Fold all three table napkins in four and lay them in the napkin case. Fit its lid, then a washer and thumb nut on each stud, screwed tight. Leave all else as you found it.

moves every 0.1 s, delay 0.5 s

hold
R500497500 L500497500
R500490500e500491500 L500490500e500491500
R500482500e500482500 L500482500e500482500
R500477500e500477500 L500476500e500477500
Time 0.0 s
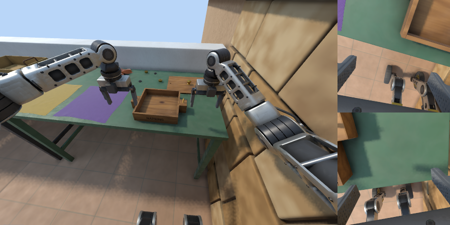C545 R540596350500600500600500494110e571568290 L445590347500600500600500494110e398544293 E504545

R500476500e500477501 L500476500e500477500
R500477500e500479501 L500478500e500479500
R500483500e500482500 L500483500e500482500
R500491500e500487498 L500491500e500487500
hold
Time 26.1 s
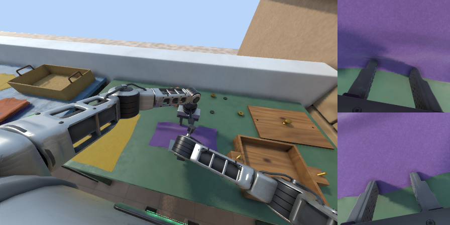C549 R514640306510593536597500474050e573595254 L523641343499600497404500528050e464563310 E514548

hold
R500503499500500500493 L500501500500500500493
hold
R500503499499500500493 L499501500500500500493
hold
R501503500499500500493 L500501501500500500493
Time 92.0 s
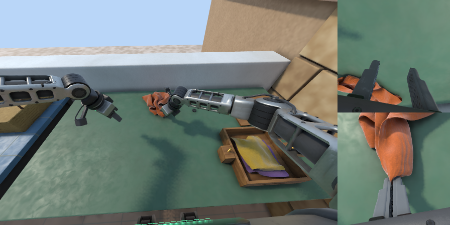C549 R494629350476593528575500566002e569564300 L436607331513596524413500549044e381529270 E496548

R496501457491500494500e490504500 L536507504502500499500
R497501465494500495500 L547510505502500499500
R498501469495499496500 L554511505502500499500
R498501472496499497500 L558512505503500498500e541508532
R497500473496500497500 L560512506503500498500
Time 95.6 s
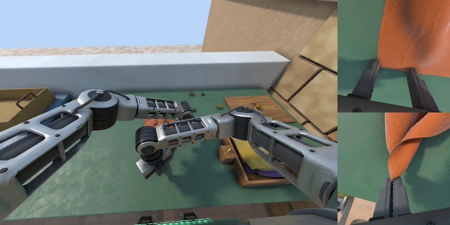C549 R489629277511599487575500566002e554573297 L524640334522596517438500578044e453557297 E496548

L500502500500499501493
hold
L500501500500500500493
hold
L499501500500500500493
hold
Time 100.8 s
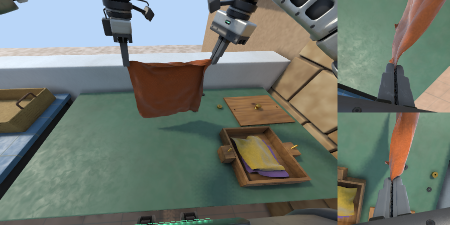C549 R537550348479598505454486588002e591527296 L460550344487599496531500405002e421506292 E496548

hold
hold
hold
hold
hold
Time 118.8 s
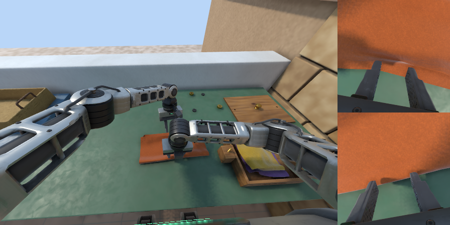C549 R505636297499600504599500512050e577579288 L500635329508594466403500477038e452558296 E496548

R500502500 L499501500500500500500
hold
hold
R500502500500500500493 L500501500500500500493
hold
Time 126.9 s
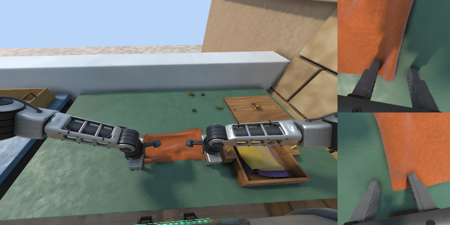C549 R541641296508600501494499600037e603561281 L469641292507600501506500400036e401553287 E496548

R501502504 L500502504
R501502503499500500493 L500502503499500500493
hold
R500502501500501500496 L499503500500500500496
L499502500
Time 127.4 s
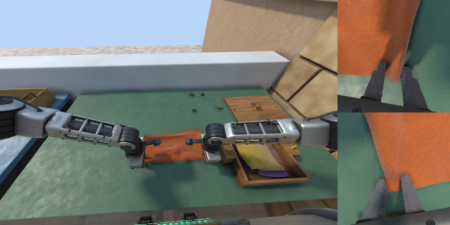C549 R541641298509600502494499600016e602561282 L468641293507600501506501400018e402552287 E496548

L499502500500500500497
hold
R500502501500500500496
R500502500
R500502498 L500502498
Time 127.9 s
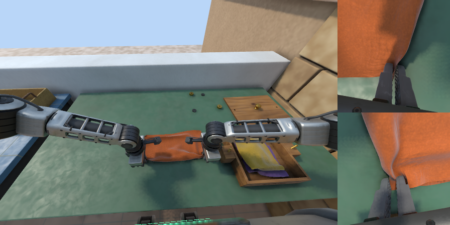C549 R541641298508600501494500600010e602561282 L469641294507600501506501400006e402552287 E496548

R501502496 L500501495
R501502493 L500501492
R501500491 L500499492
R501494492 L500493493
R501489495 L500488496
R501488497 L500487499
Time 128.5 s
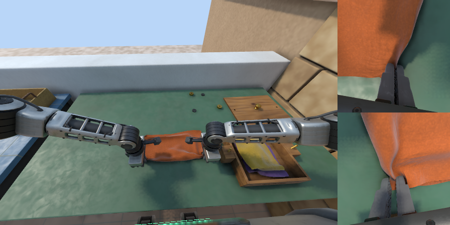C549 R541641298508600501494499600009e603561282 L469641294507600501506501400002e401552287 E496548

R500490500500500500495 L500489500
R500494500 L500493500e500493502
R500498500
hold
hold
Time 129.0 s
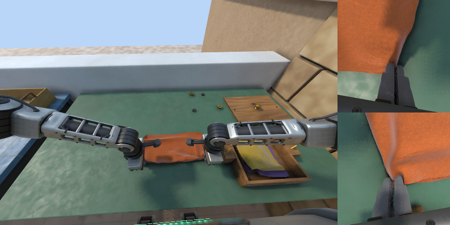C549 R541637295508600501494499600003e604559281 L469638290507600501506501400002e400551286 E496548

hold
hold
R500494500 L500494500
R500486499 L499486500
R501473498 L499473499
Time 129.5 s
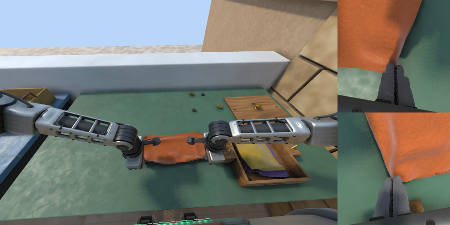C549 R541635295508600501494499600002e605559281 L469635290507600501506501400002e400549287 E496548

R501462498 L499462498
R501455498 L498455498
R502452497e505476502 L498451498
R502450497 L498450498499501500500
R502450497 L498451497e494468494
R501454498 L498454498e494471493
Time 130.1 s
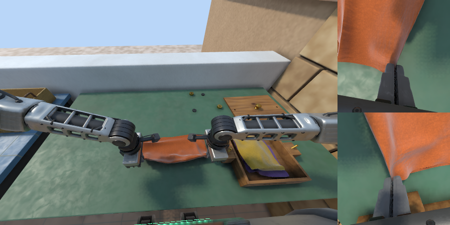C549 R541624294508600501494499600002e607554280 L468624290507600501506501400002e397543286 E496548

R501459498 L499458498
R501470498 L499470499
R501482499 L499482500
R500492500 L500492500
hold
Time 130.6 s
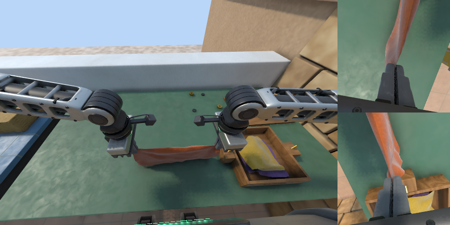C549 R542597293508600502494499600002e609542281 L467597289507600501505500400002e393527283 E496548

hold
hold
hold
hold
hold
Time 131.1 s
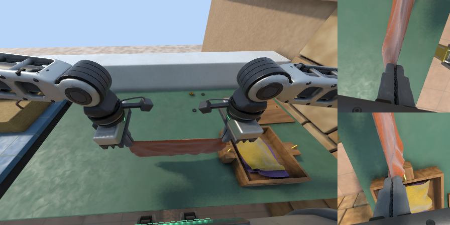C549 R543587292508600501494499600002e610538281 L467587288507600500505500400002e392522281 E496548

hold
hold
hold
hold
hold
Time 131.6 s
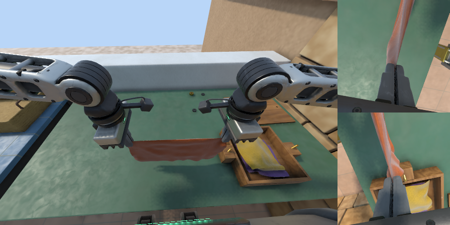C549 R543587292508600501494499600002e610538281 L467587288507600500505500400002e392522281 E496548

hold
hold
hold
hold
hold
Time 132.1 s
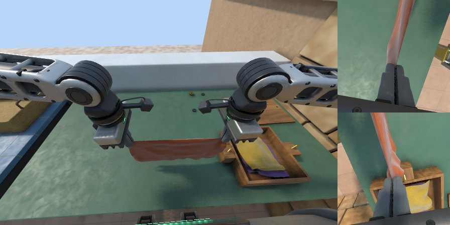C549 R543588292508600501494499600002e610538281 L467587288507600500505500400002e392522281 E496548

R500504505 L499504504
R499510510 L499510510
R499520518 L499520518
R499527526499500500500 L499527525
R498532531498500500500 L499532530498500500500
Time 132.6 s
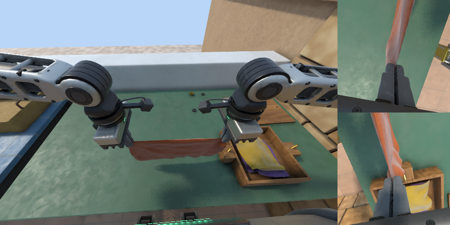C549 R543588292508600501494499600002e610538281 L467587288507600500505500400002e392522281 E496548

R498534533496500500500 L498534532496500500500e508515509
R498534533495500499500 L498534533494500499500
R498534533494500499500 L498534533494500499500
R498534533494500500500 L498535533494500500500
R498534533494500500500 L499534533493500500500
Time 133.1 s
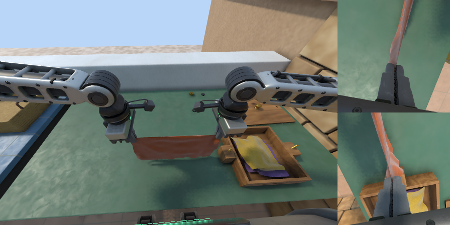C549 R542597301508600499494501600002e608541283 L467597297507600499505499400002e393527283 E496548

R498534533494500500500 L499534533493500500500
R498534533493500500500 L498533533494500499500
R498533532493500500500 L498532532494500499500
R498530530493500500500 L499531530493500500500
R498525525493500499500 L499526525493500500500
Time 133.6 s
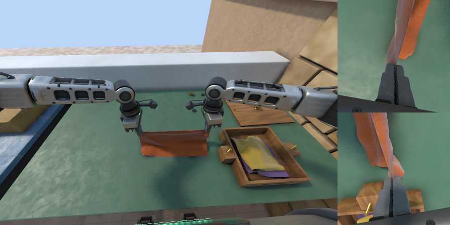C549 R541619321509599487495514599002e596551291 L465619317507599486505486401002e403540290 E496548

R498519519493500499500 L499519519493499500500
R498511511495500500500 L499511511494499500500
R499506506497500500500 L500506506497500500500
R500503503498500500500 L500502503499500500500
hold
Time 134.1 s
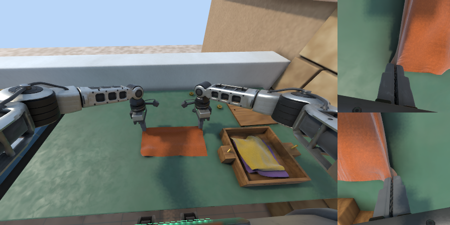C549 R540636338510596473495528596002e577560299 L465636333508596472504472404002e421554295 E496548

R500502500
hold
hold
R500501500500500500524 L499500501500500500524
R500499501 L500498502
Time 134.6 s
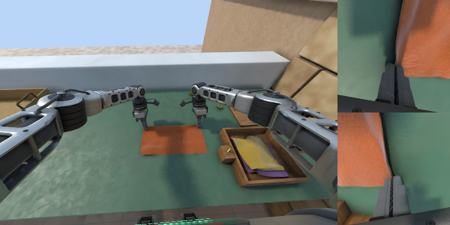C549 R540639341510594466495534594002e567562301 L465639337509594466504466406002e431558296 E496548

R500492505 L500490505
R499483509 L500482508
R499481509 L499482508
R499485507 L500486507
R499492504 L500492504
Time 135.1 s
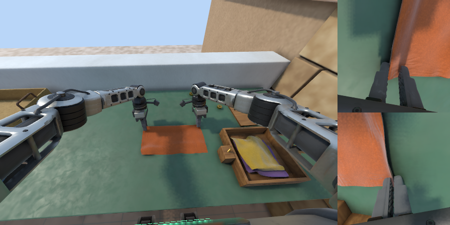C549 R540639341511594466495534594026e567562301 L464639337509594466505466406026e431558296 E496548

hold
hold
R496498500501498500524 L504498496500499500524
R490496499501496501500 L510496491501496501500e487492500
R483495499501490503500e496494503 L517495485503489501500e477488499
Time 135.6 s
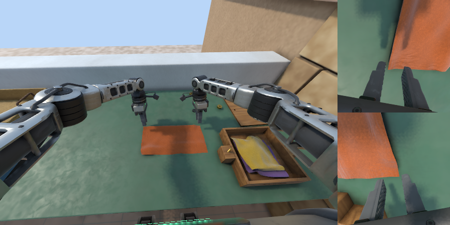C549 R540631345510594467495534594026e566558302 L464631341509594466504466406026e431555297 E496548

R477495499502482505500 L524495479505481501500
R474495500503474506500 L528496476507473502500
R474498499503468507500 L530498474509467503500
R475499500503467508500 L530499475509466503500
R476500500504468508500 L528499476508466502500e494486500
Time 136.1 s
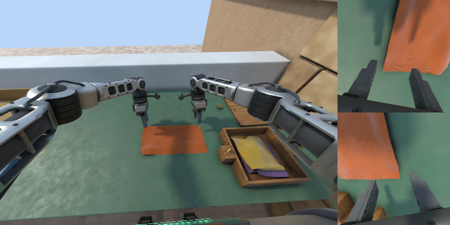C549 R537630345511594468490533594050e566558303 L467630338509594468509467406050e429553298 E496548

R476500500504468508500 L527499477508466502500e503488503
R476500500503468508500 L526499476508467502500e506506501
R475499500503468508500 L526499475509466503500e509522499
R473499500504467508500 L526499475510464503500
R474499499504467508500 L526499477510465502500
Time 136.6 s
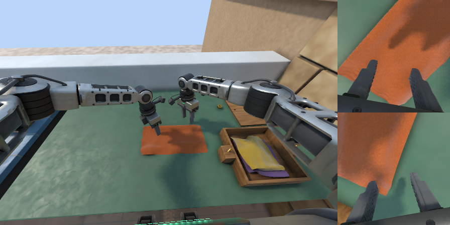C549 R522628345512597481434522572050e562556304 L484628324517598494564484425050e417545296 E496548

R477499499503470508500 L524499479509468502500
R482500500502477506500 L518499482506474502500
R488500500502485504500e498497501 L511499488504483501500
R494500500501492502500 L506499495502491500500
R498500500 L502500498
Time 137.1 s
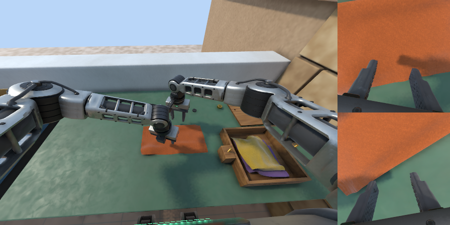C549 R509628345506600493404508526050e560556304 L497627312509598518596497471050e422550297 E496548

L500501500500499500500
hold
L500500500
R501503495
R501509487
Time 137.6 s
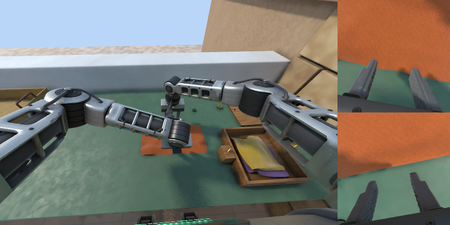C549 R502628344500600497400500494050e558555304 L504627305499596528600500505050e435556298 E496548

R502515480
R502518474
R502520474
R501519479
R501516487
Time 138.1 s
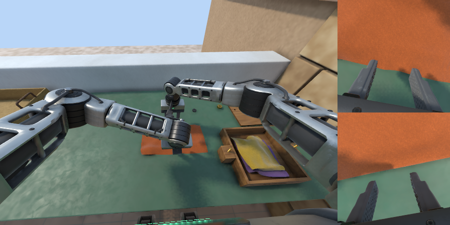C549 R502630342500600497400500495050e560556304 L504627305499596528600500505050e435556297 E496548

R500511496
R500507501
R500503505
R500502507
R500501509
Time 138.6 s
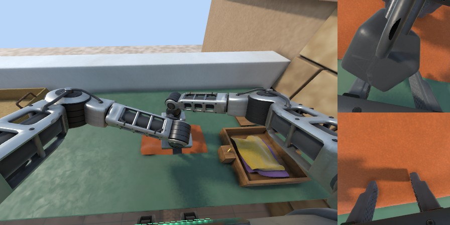C549 R503639330500600497400500495050e564562301 L504627305499596528600500505050e435556298 E496548

R500501508
R500501507
R500501505
hold
hold
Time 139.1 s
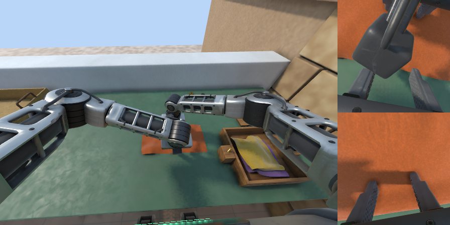C549 R503641333500600497400500495050e563563302 L504627305499596528600500505050e435556298 E496548

hold
R500501501 L500500500500500500508
R500498501 L500502502499500500500
R500494501 L500505505497500500500
R500489504 L499509510495500500500
R499487507 L499512513494500500500
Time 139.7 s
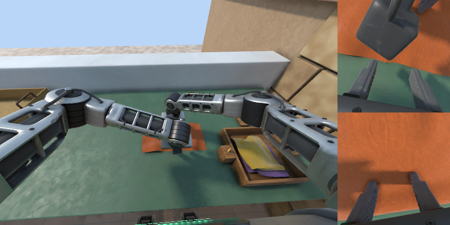C549 R503641335500600497400500495050e561562302 L504627305499596528600500505050e435556298 E496548

R499492515 L499513515493500499500
R498497521 L500512514493500499500
R498499520 L499509511494500500500
R499500514 L500506507
R500500507 L500503503499500500500
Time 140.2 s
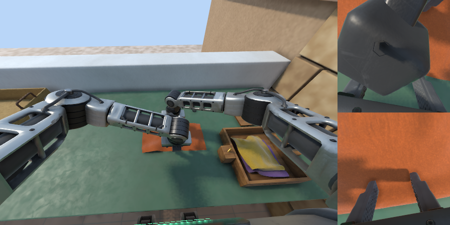C549 R502637336500600497400500495050e562561302 L504631309499598521600500505058e435558297 E496548

hold
L500500500
hold
R500501500
R500504500 L499504500e502498501
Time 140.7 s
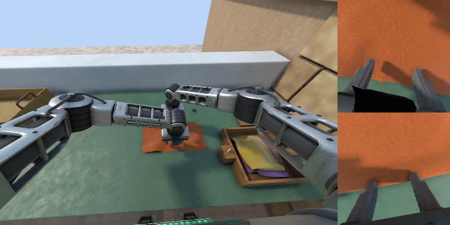C549 R502636344500600497400500495050e556560303 L504635314499599513600500505058e436560296 E496548

R501507499 L499508500
R501509499 L500511500
R500510499 L500512500
R499509499 L500509500
R500506500 L500505500
L500502500
L500502500
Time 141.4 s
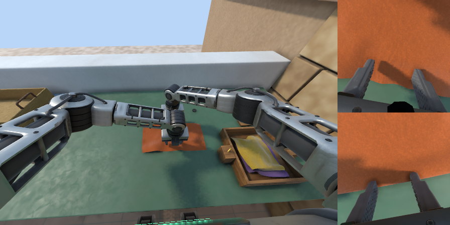C549 R502638344500600497400500495050e555561302 L503637314499599513600500505058e436560296 E496548

hold
hold
R500502500500500500493 L500502500500500500493
hold
R500502500500500500493 L500502500499500500493
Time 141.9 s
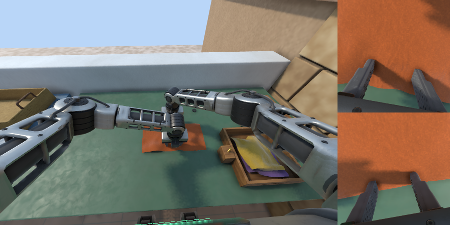C549 R502641344500600497400500495050e554563302 L504641314499599513600500505058e437562296 E496548

hold
R501502500500500500493 L499502500500500500493
hold
R501502500500500500493 L499502500500500500493
hold
R501502500500500500493 L500502500500500500493
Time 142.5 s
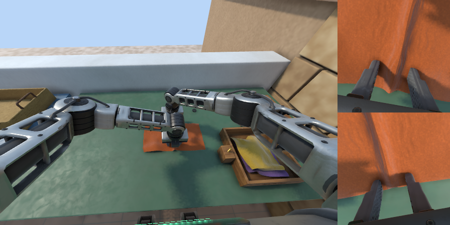C549 R502641344500600497400500495036e554563302 L504641314500599512600500505044e437562296 E496548

hold
R500502500500500500494 L499502500500500500493
hold
R500502500499500500497 L500502500500500501493
hold
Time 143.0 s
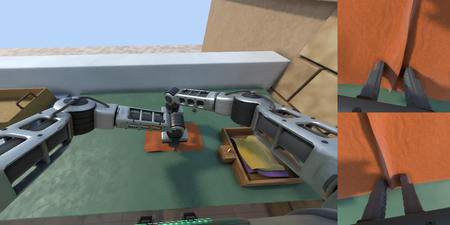C549 R502641344500600497400500495015e555563302 L504641314500599512600500505024e437562296 E496548

R500502500500500500497 L500502500500500500496
hold
L499502500500500500497
hold
hold
